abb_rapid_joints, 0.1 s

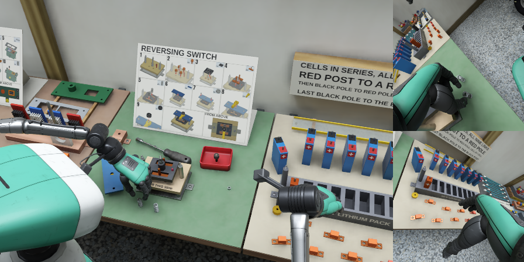R joints 74 65 -39 109 -113 89 -147, 534 -308 1069, 0 0 -100, 100 0 0, 96, tips 15 -12 123, 21 106 124, 4 106 125, -13 107 122, -28 104 102. L joints 116 77 -117 128 105 -46 -29, 391 165 904, -1 -2 -100, -33 94 -1, 13, tips 15 -27 125, 15 -67 126, 7 -43 74, -10 -40 66, -21 -39 60. Torso joints 224. Base. Camera -41 -550 1926, 50 52 -69, 68 -73 -5
T_ROB_R: MoveAbsJ [73.7,65.3,-39.4,108.7,-113.2,89.0,-147.1], vmax, fine, tool0;
T_ROB_R: g_MoveTo 96.0;
T_ROB_R: Set_thumb [14.9,-12.0,123.1];
T_ROB_R: Set_index [21.1,105.6,124.2];
T_ROB_R: Set_middle [3.9,106.3,125.3];
T_ROB_R: Set_ring [-12.5,106.7,121.6];
T_ROB_R: Set_little [-28.2,104.4,102.2];
T_ROB_L: MoveAbsJ [116.0,77.3,-116.8,128.2,104.9,-45.7,-28.7], vmax, fine, tool0;
T_ROB_L: g_MoveTo 13.1;
T_ROB_L: Set_thumb [15.2,-26.9,124.8];
T_ROB_L: Set_index [15.2,-66.8,125.9];
T_ROB_L: Set_middle [6.7,-43.2,73.9];
T_ROB_L: Set_ring [-10.1,-40.4,66.5];
T_ROB_L: Set_little [-21.1,-39.3,59.7];
Set_torso [224.4];
Set_base [0.0,0.0,0.0];

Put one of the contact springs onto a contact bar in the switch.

T_ROB_L: MoveAbsJ [114.2,76.8,-117.5,127.7,103.6,-43.9,-29.0], vmax, fine, tool0;
T_ROB_L: g_MoveTo 12.5;
T_ROB_L: Set_thumb [15.3,-26.5,124.8];
T_ROB_L: Set_index [15.1,-66.6,125.9];
T_ROB_L: Set_middle [6.6,-43.1,73.6];
T_ROB_L: Set_ring [-10.3,-40.2,66.2];
T_ROB_L: Set_little [-20.7,-39.3,59.7];
Set_base [0.0,0.1,0.0];
